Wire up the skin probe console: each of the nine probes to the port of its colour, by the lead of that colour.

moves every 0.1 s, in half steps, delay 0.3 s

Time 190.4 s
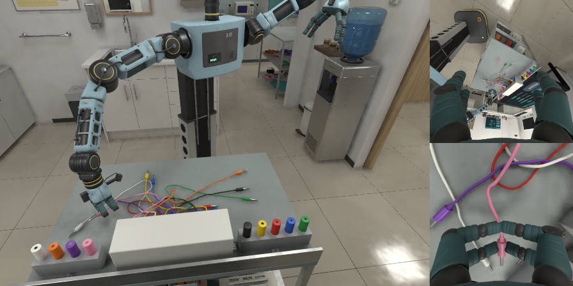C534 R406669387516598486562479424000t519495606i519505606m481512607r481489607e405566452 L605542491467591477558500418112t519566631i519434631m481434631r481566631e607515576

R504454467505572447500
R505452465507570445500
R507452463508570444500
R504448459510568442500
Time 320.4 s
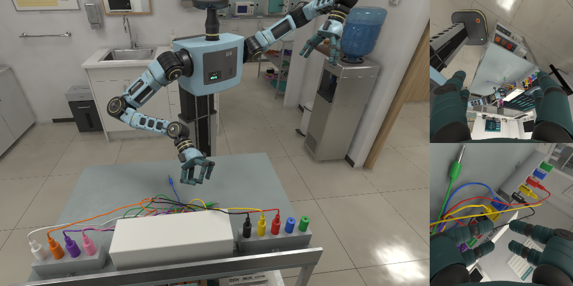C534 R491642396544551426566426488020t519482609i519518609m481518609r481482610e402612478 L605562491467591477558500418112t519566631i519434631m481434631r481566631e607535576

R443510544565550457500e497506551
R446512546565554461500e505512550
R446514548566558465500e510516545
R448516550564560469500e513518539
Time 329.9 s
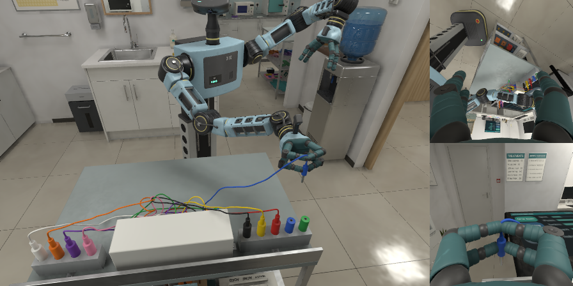C534 R562598362509500400400501491000t518496606i519506606m481511607r481489606e494619456 L605570492467591477558500418112t519566631i519434631m481434631r481566631e607544576

R496548503e502548500 L496548503e499552496
R496548503i500480479e502548498 L496548501e499550496
R496548501e502548498 L496548501e499550494
R496550501m500478477e502548498 L496550501e499552494
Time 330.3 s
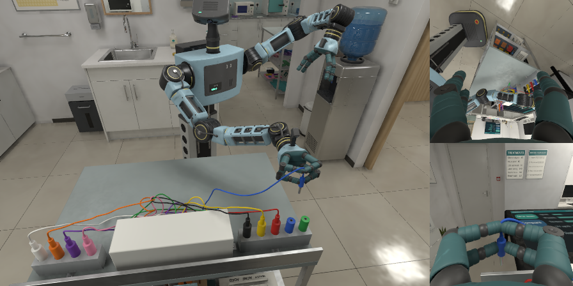C534 R562607362509500400400501491000t519496607i519506606m481511607r481489606e494626456 L605579492467591476558500418112t519566631i519434631m481434631r481566631e607551576

R496552501e502550500 L496552501e499552496
R496550501e502548500 L498550500e499552496
R498548502e502548500 L498548500e499550496
R498548502e502548500 L496548501e499552496
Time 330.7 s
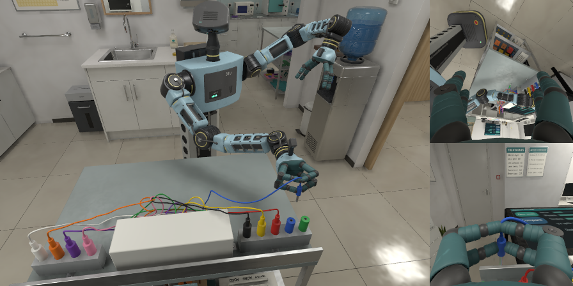C534 R562616362509500400400501491000t519496606i519505606m481511607r481489606e494635456 L605587492467591476558500418112t519566631i519434631m481434631r481566631e607560576

R496548501e504548497 L496548501e499552496
R496542501e504546497 L496542501e497548494
R496530501e504536497 L498530500e497538492
hold
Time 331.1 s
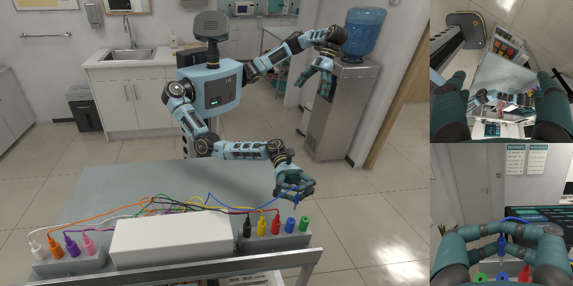C534 R562625362509500400400501491000t519496606i519505606m481511607r481489606e494644456 L605596492467591476558500418112t519566631i519434631m481434631r481566631e607568576

L496504503
hold
hold
hold
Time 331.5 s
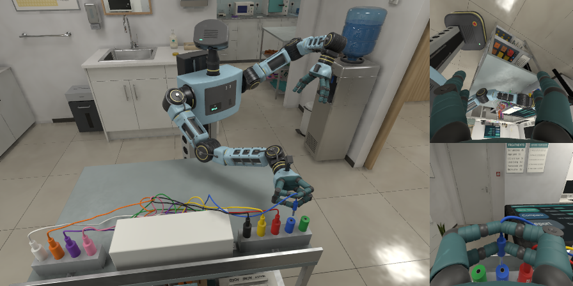C534 R562631362509500400400501491000t519496607i519505605m481511607r481489606e494651456 L606602491467591476558500418112t519566631i519434631m481434631r481566631e607575576

hold
R497508496505500503500
R497516492509500507500
R497522492
R497522496
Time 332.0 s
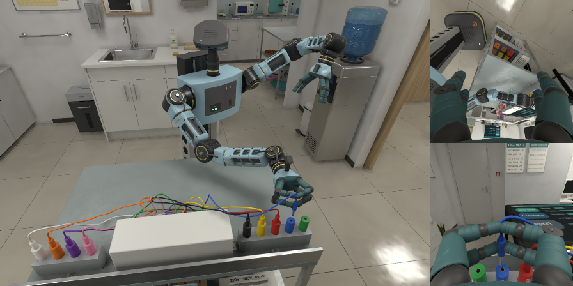C534 R562631362509500400400501491000t519496607i519505605m481511607r481489606e494651456 L605602492467591476558500418112t519566631i519434631m481434631r481566631e607575576

R498520500
R498518500
R496518501
R496516501
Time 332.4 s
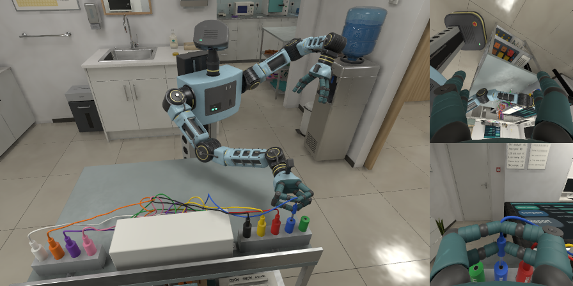C534 R562634361509504400400498491000t519496607i519505605m481511607r481489606e495650456 L605602492467591476558500418112t519566631i519434631m481434631r481566631e607575576

R496512501
hold
hold
hold
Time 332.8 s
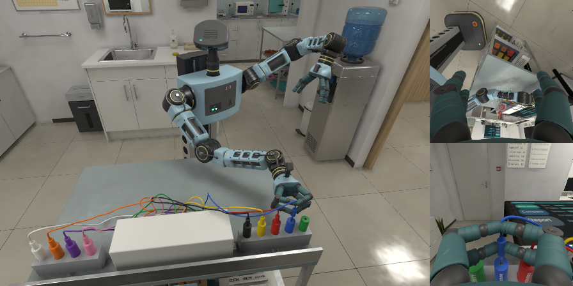C534 R563637361509504401400498491000t519496607i519505605m481511607r481489606e494651456 L605602492467591476558500418112t519566631i519434631m481434631r481566631e607575576

R496506501
R496514501
R496522501
R496526501
R498528500
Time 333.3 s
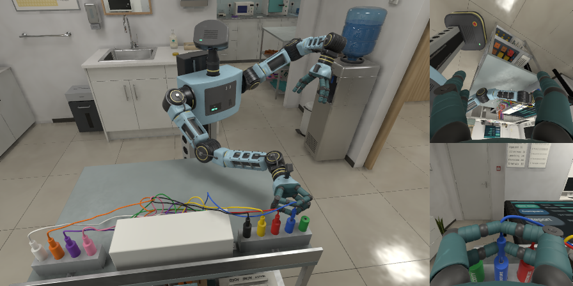C534 R562638361509504401400498491000t519496607i519505605m481511607r481489606e494651456 L605602492467591476558500418112t519566631i519434631m481434631r481566631e607575576

R498530500
R498532498
R498528498
hold
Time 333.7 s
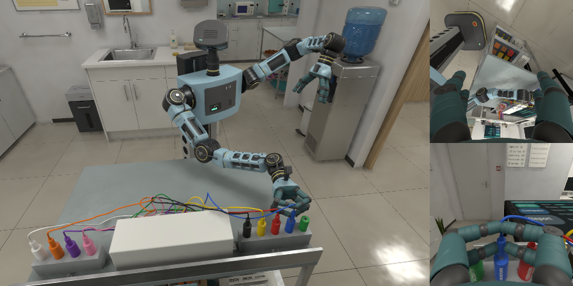C534 R562641361509504400400498491000t519496607i519505605m481511607r481489606e494652457 L605602492467591476558500418112t519566631i519434631m481434631r481566631e607575576

R496516501
hold
hold
R497508496i500481480
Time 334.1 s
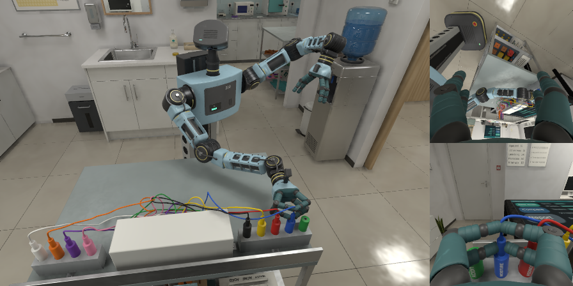C534 R563643361509504400400498491000t519496607i519505605m481511607r481489607e494652457 L605602492467591476558500418112t519566631i519434631m481434631r481566631e607575576

R498504498t500508492i500486488m500483485r500517485
R498502498t500496499i500500498m500495496r500505496
Rt500487502i500512503m500506502r500494502
Rt500486502i500514504m500508502r500493502
R495502505t500487503i500515504m500508502r500493502 L496498501
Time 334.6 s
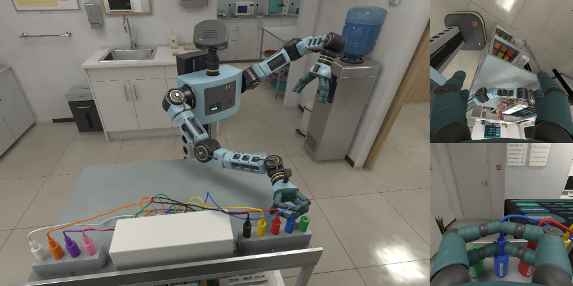C534 R563643361509505401400498491000t519496607i519505605m481511607r481489607e494652457 L605602492467591476558500418112t519566631i519434631m481434631r481566631e607575576

R493500521t500495501i500507502
R492498542t500500501i500502501m500501501r500498501
R491498554t500502500i500499500m500499500
R493498551r500501500
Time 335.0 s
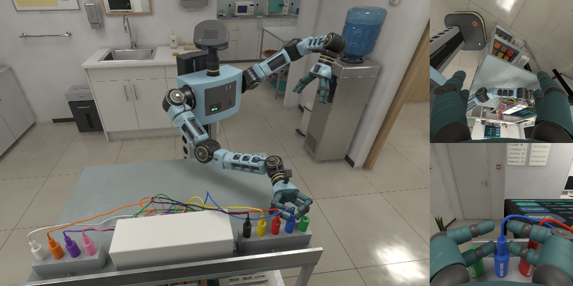C534 R563644361509505401400498491018t519482609i519517609m481517609r481483609e494652457 L605602492467591476558500418112t519566631i519434631m481434631r481566631e607575576

R495500535
R497500519
hold
hold
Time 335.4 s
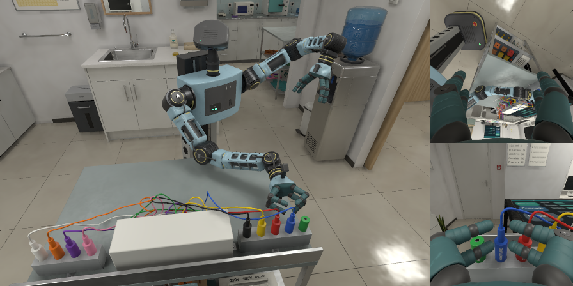C534 R562644369509505401400498491020t519482609i519519609m481518609r481482609e491658461 L605602492467591476558500418112t519566631i519434631m481434631r481566631e607575576

hold
R496498501
R496490501e499486496 L496490501e499490496
R496474501e499472496 L496474501e499474496
R496454501e501454496 L496454501e499458496
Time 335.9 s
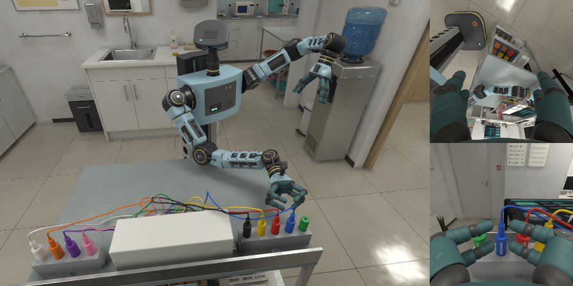C534 R562644371509504401400498491020t519482609i519518609m481518609r481482609e491659462 L605602492467591476558500418112t519566631i519434631m481434631r481566631e607575576

R496440501e504444497 L496440501e499446494
R496432501e504440497 L496432503e499442494
R498438500e504440497 L496436501e499442494
R498440500e504442497 L498440500e499444494
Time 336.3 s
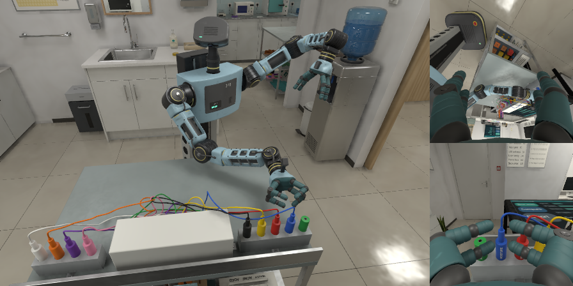C534 R562638371509504401400498491020t519482609i519518609m481518609r481482609e491653461 L605596492467591476558500418112t519566631i519434631m481434631r481566631e607570576

R498446500e502444498 L498446500e499446496
R496454501e500448500 L498456500e502450498
R496472501e500460500 L496472501e502462500
hold
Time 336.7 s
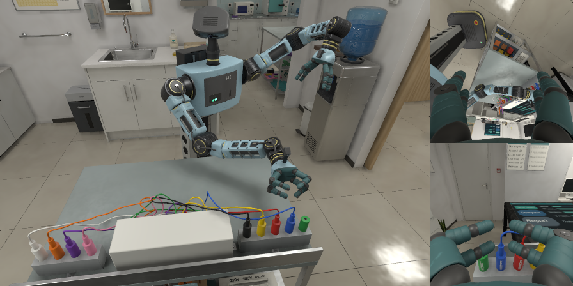C534 R562627371509505401400498491020t519482609i519518609m481518609r481482609e491643461 L605586492467591476558500418112t519566631i519434631m481434631r481566631e606560575

hold
hold
hold
hold
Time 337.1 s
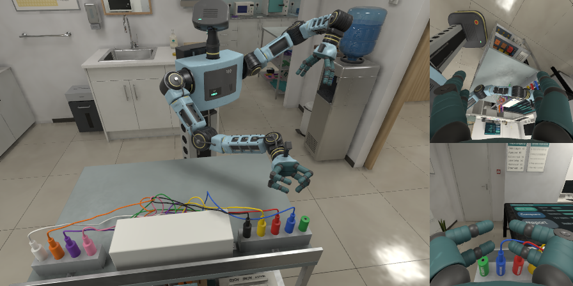C534 R562624371509504401400498491020t519482609i519518609m481518609r481482609e491639461 L605582492467591476558500418112t519566631i519434631m481434631r481566631e607555576

R495496507502500512500
R493496511506498525500
R492496515510496545500
R490498517512494561500
R489498520516490574500
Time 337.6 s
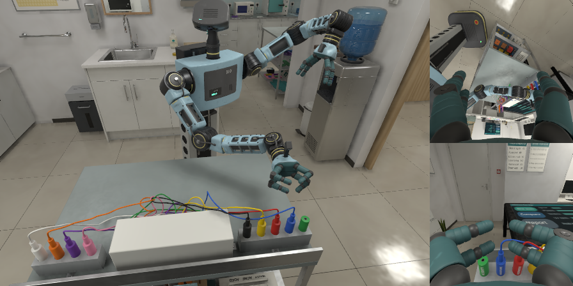C534 R562624371509505401400497491020t519482609i519518609m481518609r481482609e491639461 L605582492467591476558500418112t519566631i519434631m481434631r481566631e607555576

R487500520517486580500
R483500523520482584500
R481502523520480586500e491490481
R479502525522474586500
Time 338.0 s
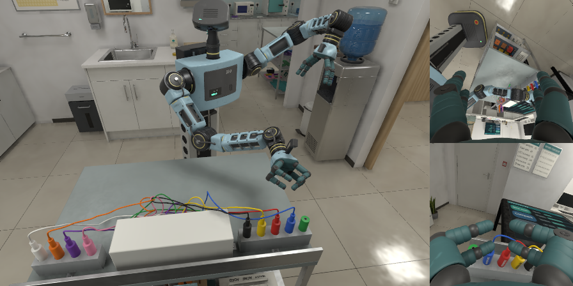C534 R561624374509514401407466487020t519482609i519518609m481518609r481482609e491639461 L605582492467591476558500418112t519566631i519434631m481434631r481566631e607555576

R479502525522470586500
R477502525522466584500
R478504527522464584500
R476506528521458580500
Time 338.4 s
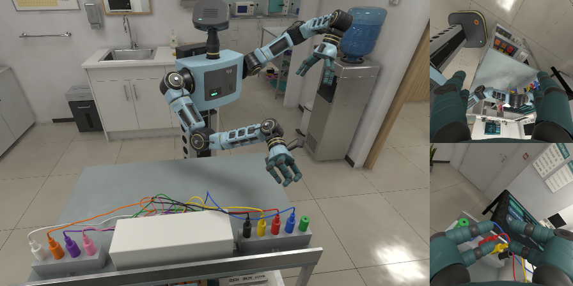C534 R558625378509530405436428472020t519482609i519518609m481518609r481482609e489638459 L605582492467591476558500418112t519566631i519434631m481434631r481566631e607555576

R473506526521456578500
R471506526521450576500
R471508526520448574500
R471510526520444572500e473482467
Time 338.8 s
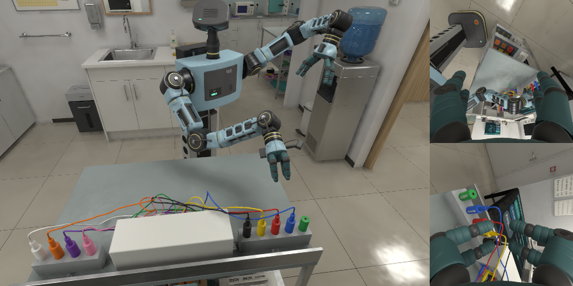C534 R554626383510548413491413451020t519482609i519518609m481518609r481482609e486636455 L605582492467591476558500418112t519566631i519434631m481434631r481566631e607555576

R471510526519440568500
R469510526519436566500
R467512527519434562500
R465514527518430558500
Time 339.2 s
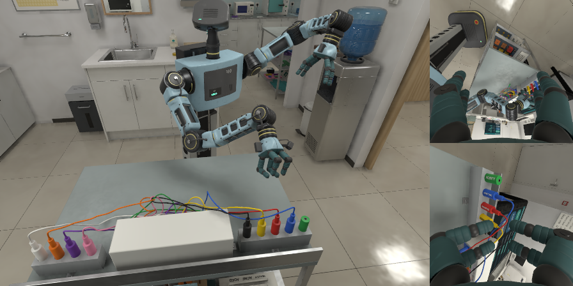C534 R551628387511560421537424447020t519482609i519518609m481518609r481482609e483635451 L605582492467591476558500418112t519566631i519434631m481434631r481566631e607555576

R465516525518428556500
R465516525515424552500
R465516523513422549500
R465520523512420545500
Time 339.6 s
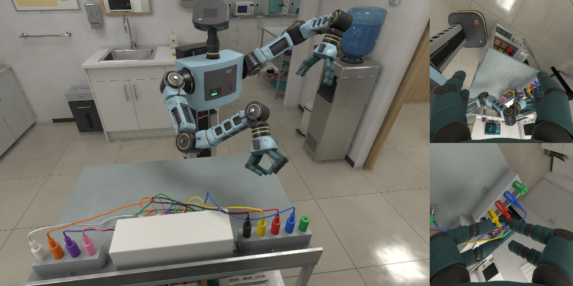C534 R546630392514573433579451463020t519482609i519518609m481518609r481482609e476633446 L605582492467591476558500418112t519566631i519434631m481434631r481566631e607555576

R463520523512418541500
R463522523509416537500
R463524521507416533500
R462528519506414531500
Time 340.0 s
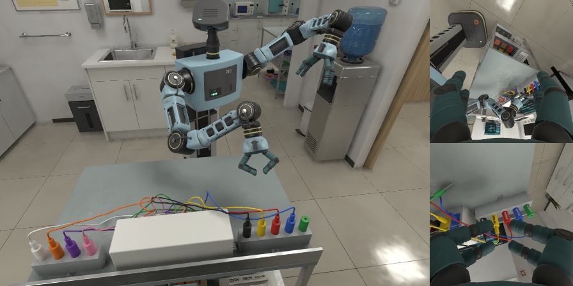C534 R540634396518582446598479502020t519482609i519518609m481518609r481482609e469631442 L605582492467591476558500418112t519566631i519434631m481434631r481566631e607555576

R462530517504412530500
R460530516504412528500
R461532511502412526500
R461536509501412524500
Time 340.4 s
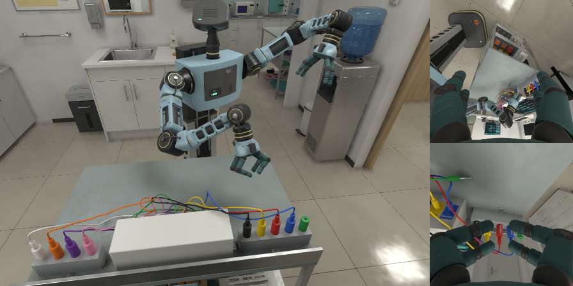C534 R534639401524589462584501554020t519482609i519518609m481518609r481482609e457629440 L605582492467591476558500418112t519566631i519434631m481434631r481566631e607555576

R462540505501410524500
R464544501502410526500
R467548496502412528500
R470552490502414532500
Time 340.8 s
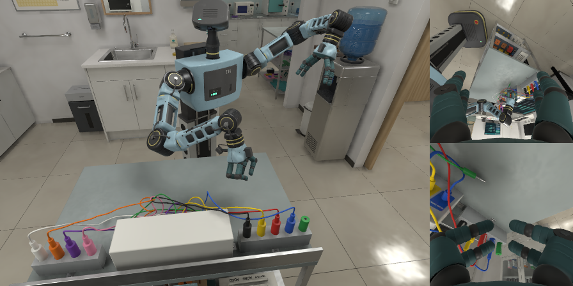C534 R528645403526594476545510589020t519482609i519518609m481518609r481482609e448627439 L605582491467591476558500418112t519566631i519434631m481434631r481566631e607555576

R473556483505416536500
R479558481509420537500
R485560482513428535500
R490558487509448525500
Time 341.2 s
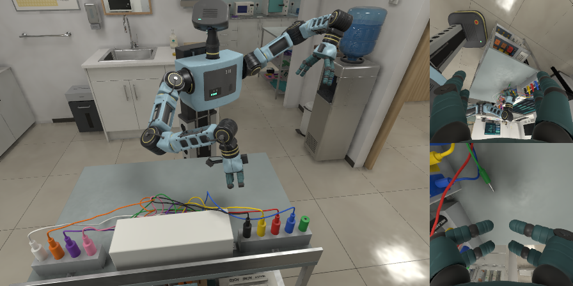C534 R523652402520597487500513599020t519482609i519518609m481518609r481482609e446625438 L605582491467591476558500418112t519566631i519434631m481434631r481566631e607555576

R495552495506470515500
R498536498503486506500
hold
hold
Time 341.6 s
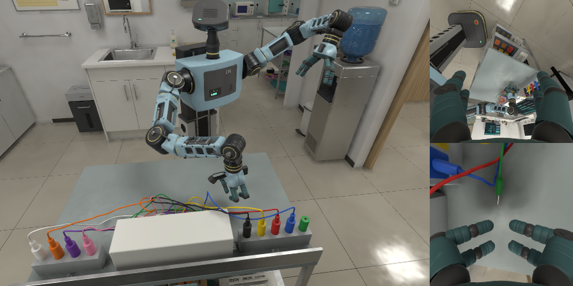C534 R519664399502600500455501589020t519482609i519518609m481518609r481482609e453623436 L605582491467591477558500418112t519566631i519434631m481434631r481566631e607555576

hold
R498498502
hold
R495508497498510500500
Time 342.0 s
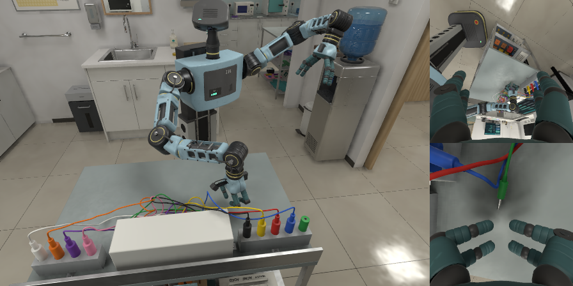C534 R519668399500600501452499588020t519482609i519518609m481518609r481482609e453624436 L605582491467591476558500418112t519566631i519434631m481434631r481566631e607555576

R492526487498526500500
R490546483498536500500
R490558483498534500500
R492556489498524500500
R495544495
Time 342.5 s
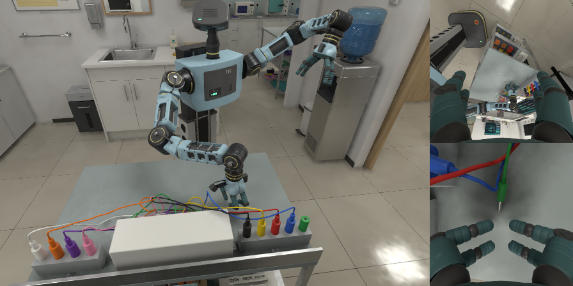C534 R519670398500600500459500591020t519482609i519518609m481518609r481482609e453624437 L605582492467591476558500418112t519566631i519434631m481434631r481566631e607555576

R498528500
hold
R498504502
hold
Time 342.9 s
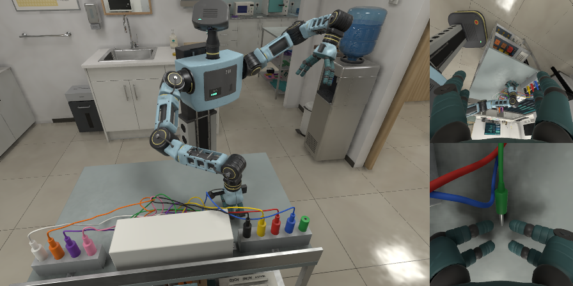C534 R518679396500600500472500596020t519482609i519518609m481518609r481482609e454627438 L605582491467591477558500418112t519566631i519434631m481434631r481566631e607555576

hold
Rt500505500i500495500m500495500r500505500
hold
Rt500505500i500495500m500495500r500505500
Rt500505500i500495500m500495500r500505500
Rt500505500i500495500m500495500r500505500
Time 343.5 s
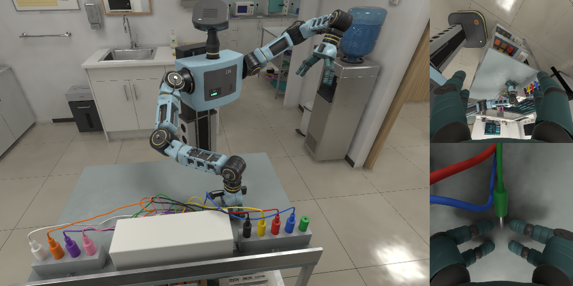C534 R518680396500600499472501596019t519483609i519518609m481517609r481483609e454627438 L605582491467591476558500418112t519566631i519434631m481434631r481566631e607555576

Rt500505500i500495500m500495500r500505500
Rt500505500i500495500m500495500r500505500
Rt500501500i500499500m500495500r500505500
Rt500503498i500495496m500495497r500505497
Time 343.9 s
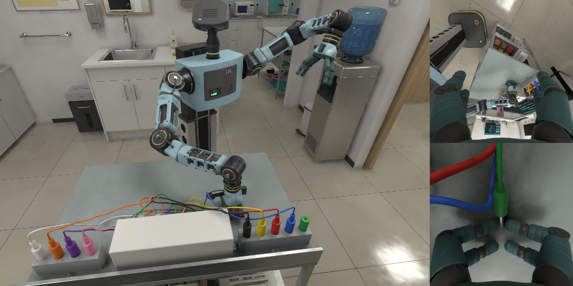C534 R518680396500600499472501596006t519490609i519512609m481511609r481489609e454627438 L605582491467591477558500418112t519566631i519434631m481434631r481566631e607555576

Rt500509491i500484486m500487487r500513487
Rt500515484i500478475m500480476r500520476
Rt500513488i500481481m500482480r500518480
Rt500514487i500480480m500482481r500518481
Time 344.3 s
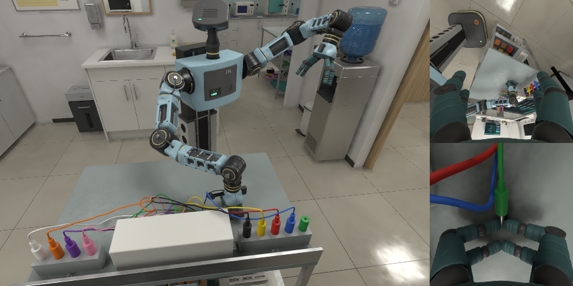C534 R518680396500600499472501596000t519493609i519509609m481506609r481494609e454627438 L605582491467591476558500418112t519566631i519434631m481434631r481566631e607555576

Rt500513489i500481482m500483484r500517484
R505500505t500511491i500484486m500486488r500514488
R520500511t500508494i500488491m500490492r500510492
R533500520t500509493i500486489m500488490r500512490
R542500525t500511491i500484486m500485487r500514487
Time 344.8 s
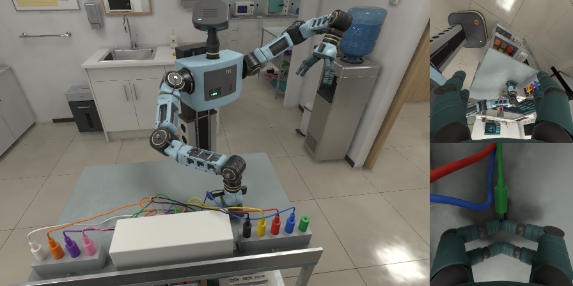C534 R518680396500600499472501596000t519494608i519507608m481505606r481495606e454627438 L605582492467591476558500418112t519566631i519434631m481434631r481566631e607555576

R544500526t500509494i500487490m500488491r500512491
R546500526t500509493i500486489m500488490r500512490
R546500526500500498500t500511491i500484486m500486487r500515487
R546500526t500512489i500482483m500483484r500517484
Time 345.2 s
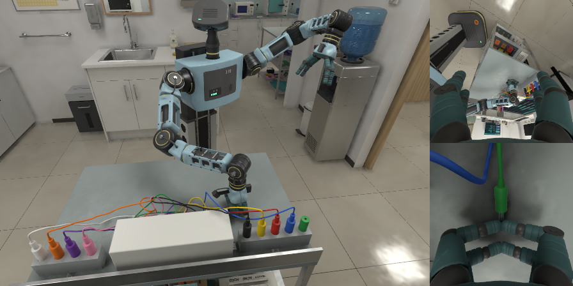C534 R524680399499600499472501596000t519494608i519507608m481505607r481495607e459628439 L605582491467591477558500418112t519566631i519434631m481434631r481566631e607555576

R544500526t500514487i500480480m500482481r500518481
R544500526t500515485i500478476m500480478r500520478
R544500526t500516484i500478475m500480477r500520477
R541500523
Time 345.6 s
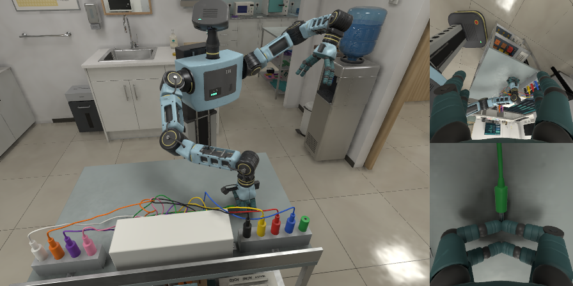C534 R532680403500600499472501596000t519494608i519507608m481505607r481496607e464628440 L605582491467591477558500418112t519566631i519434631m481434631r481566631e607555576

R533500518
R520500511t500515485i500479477m500481479r500519479
Rt500513488i500481481m500483483r500517483
Rt500511491i500484486m500486487r500514487
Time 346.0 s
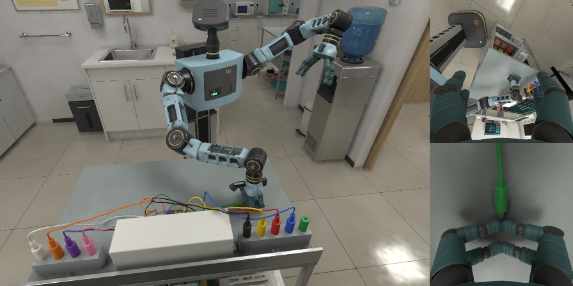C534 R539680407500600499472501596000t519494608i519507608m481505607r481496607e470628441 L605582492467591476558500418112t519566631i519434631m481434631r481566631e607555576

Rt500512489i500482483m500484484r500516484
R498500502t500514487i500480480m500482481r500518481
Rt500511489i500483484m500485485r500515485
Rt500504497i500494496m500494496r500506496
Rt500499500i500501500m500501500r500499500
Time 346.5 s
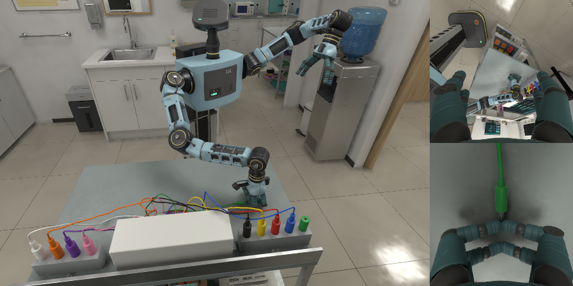C534 R540680407500600499472501596000t519494608i519507608m481505607r481496607e471628441 L605582492467591476558500418112t519566631i519434631m481434631r481566631e607555576

Rt500496500i500503500m500503500r500497500
Rt500494500i500506500m500505499r500495499
Rt500489500i500512500m500510500r500490500
Rt500491501i500509501m500509501r500490501
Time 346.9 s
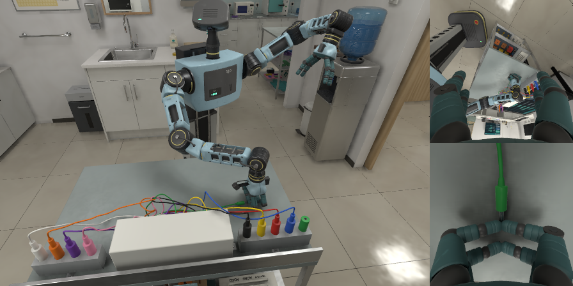C534 R540680408500600499472501596000t519493608i519507608m481507608r481493608e471628441 L605582492467591476558500418112t519566631i519434631m481434631r481566631e607555576

Rt500494501m500508502
Rm500504501
Rr500498501
R498494500
